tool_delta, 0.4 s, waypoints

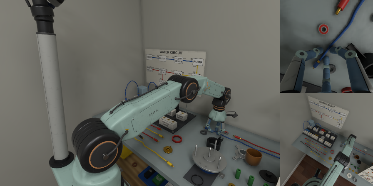R 433 575 743, 2 100 -1, -69 1 -73, 21, tips 0 -18 147, 16 9 147, -16 9 147. Base. Camera 590, -2 38 93, 100 5 0

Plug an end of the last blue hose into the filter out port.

R500500501500500500489t500506500i495497500m504498500 B500500500
